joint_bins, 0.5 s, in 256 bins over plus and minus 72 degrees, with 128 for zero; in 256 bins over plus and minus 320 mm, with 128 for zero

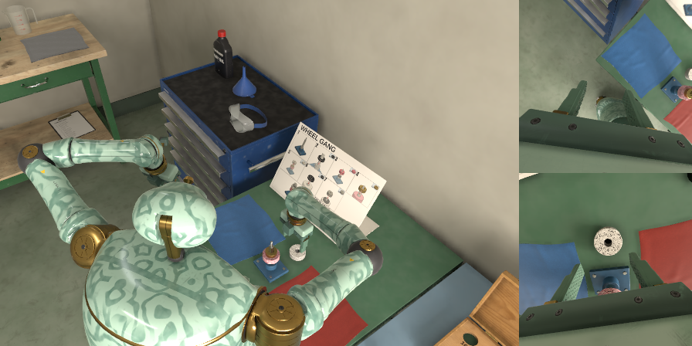R joints 87 28 -93 88 109 -95 -64, 515 -117 905, 2 3 -100, -44 -90 -4, 76. L joints -40 112 60 134 119 -94 -88, 407 280 1100, 33 -1 -94, 0 -100 1, 60. Torso joints 334. Base. Camera -341 -386 2050, 66 31 -68, 42 -91 0

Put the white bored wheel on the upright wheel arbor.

126 126 128 119 130 128 128 176 128 128 128 128 128 128 128 140 128 128 128 128
